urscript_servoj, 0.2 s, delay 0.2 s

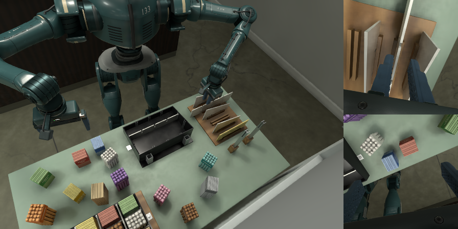R joints 96 56 -82 98 -85 102 -137, 467 -288 324, 0 0 -100, 0 -100 0, 110. L joints 74 78 -99 124 73 -72 -29, 332 325 112, 0 0 -100, -98 -22 0, 22. Torso joints 488. Base. Camera 865 -137 957, -49 26 -83, 32 94 10
servoj([1.6818, 0.9717, -1.4378, 1.7092, -1.4749, 1.7834, -2.3882]) # right
rq_move(0) # right
servoj([1.2958, 1.3558, -1.7204, 2.1614, 1.2812, -1.2592, -0.4985]) # left
rq_move(204) # left
set_torso([0.488])
set_base([0.000, 0.000, 0.0000])

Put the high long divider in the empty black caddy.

servoj([1.2819, 1.4813, -1.7046, 2.1111, 1.3216, -1.2273, -0.6776]) # left
